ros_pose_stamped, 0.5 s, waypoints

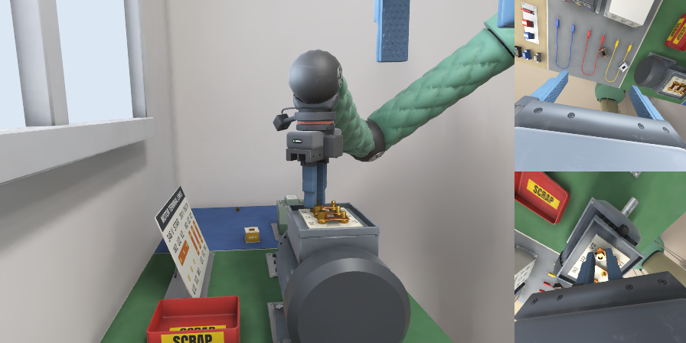R 695 -75 230, 1 -1 -100, -70 -72 0, 20. L 734 350 432, 0 0 -100, 0 -100 0, 110. Base. Camera 861 558 389, -10 -98 -16, -99 11 -3
right_pose: {position: {x: 0.6954, y: -0.0751, z: 0.2302}, orientation: {x: 0.927, y: -0.376, z: 0.004, w: 0.001}}
right_gripper: {position: 0.0201}
left_pose: {position: {x: 0.7342, y: 0.3496, z: 0.4316}, orientation: {x: 1.000, y: 0.000, z: -0.001, w: 0.001}}
left_gripper: {position: 0.1100}
base: {forward: 0.0000, left: 0.0000, turn_left: 0.000}

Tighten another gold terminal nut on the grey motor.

right_pose: {position: {x: 0.6955, y: -0.0758, z: 0.2310}, orientation: {x: 0.980, y: 0.198, z: 0.001, w: 0.000}}
left_pose: {position: {x: 0.7341, y: 0.3498, z: 0.4317}, orientation: {x: 1.000, y: 0.000, z: -0.001, w: 0.000}}
